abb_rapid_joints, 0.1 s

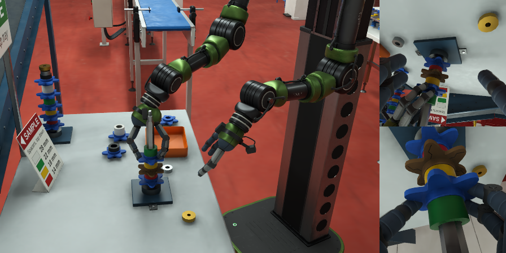R joints -25 27 58 -15 -42 -107, 671 95 142, 16 54 -82, -89 45 12, 48, tips 0 -32 145, 12 35 147, -12 29 146. L joints 8 -5 103 -3 -53 -123, 555 226 163, 36 -44 -82, 65 75 -12, 83, tips 0 51 145, 12 -50 147, -12 -49 147. Torso joints 740. Base. Camera 1108 1103 809, -44 -77 -46, -88 48 3
T_ROB_R: MoveAbsJ [-24.8,26.5,58.3,-15.4,-41.6,-106.5], vmax, fine, tool0;
T_ROB_R: g_MoveTo 47.8;
T_ROB_R: Set_thumb [0.0,-32.4,145.4];
T_ROB_R: Set_index [11.5,35.5,146.9];
T_ROB_R: Set_middle [-11.5,29.4,146.2];
T_ROB_L: MoveAbsJ [8.2,-4.8,103.0,-3.4,-53.2,-123.4], vmax, fine, tool0;
T_ROB_L: g_MoveTo 83.4;
T_ROB_L: Set_thumb [0.0,51.0,145.5];
T_ROB_L: Set_index [11.5,-49.8,147.0];
T_ROB_L: Set_middle [-11.5,-49.2,147.0];
Set_torso [740.3];
Set_base [0.0,0.0,0.0];

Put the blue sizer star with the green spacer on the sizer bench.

T_ROB_R: MoveAbsJ [-24.8,26.4,58.5,-15.4,-41.7,-106.5], vmax, fine, tool0;
T_ROB_R: g_MoveTo 30.7;
T_ROB_R: Set_thumb [0.0,-15.9,141.4];
T_ROB_R: Set_index [11.5,19.5,144.0];
T_ROB_R: Set_middle [-11.5,19.6,144.1];
T_ROB_L: MoveAbsJ [8.2,-4.9,103.0,-3.4,-53.2,-123.4], vmax, fine, tool0;
T_ROB_L: Set_thumb [0.0,50.7,145.7];
T_ROB_L: Set_index [11.5,-50.1,147.0];
T_ROB_L: Set_middle [-11.5,-49.6,147.0];
Set_base [0.2,-0.2,0.0];
